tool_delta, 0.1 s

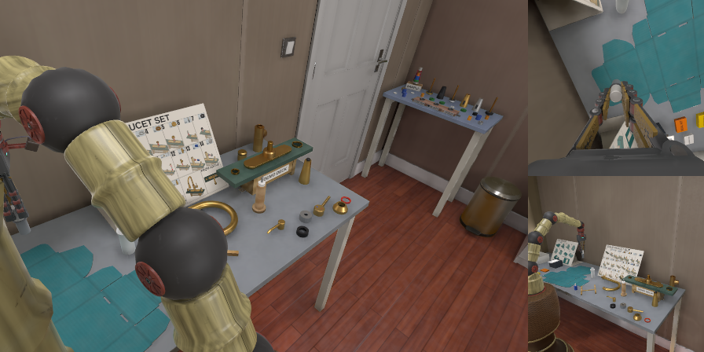R -557 586 616, 0 100 0, 51 0 -86, 22. Base. Camera 818, 5 57 82, 100 -9 0

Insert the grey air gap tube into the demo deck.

R499500500500500500491 B500496500
